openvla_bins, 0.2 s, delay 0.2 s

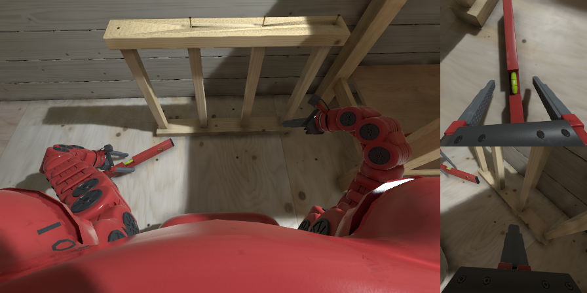R 242 -83 713, -48 -4 87, 67 -66 34, 0. L -436 76 928, 44 16 88, 52 76 -40, 80. Camera 895, 0 -46 -89

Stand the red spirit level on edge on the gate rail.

128 128 128 128 128 128 4 128 128 128 128 128 128 127
